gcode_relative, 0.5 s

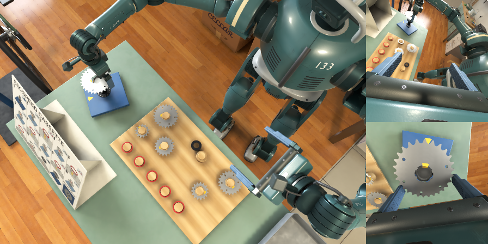R 439 -554 148, -1 0 -100, -17 -98 1, 108. L 443 33 449, -26 -81 -53, -95 11 30, 110. Base. Camera 665 -16 1084, -27 -18 -95, -61 80 2

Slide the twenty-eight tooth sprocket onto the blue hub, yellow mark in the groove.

T1 G91 G1 X-0.3 Y1.4 Z-3.4 A0.0 B0.0 C0.0 S97.0
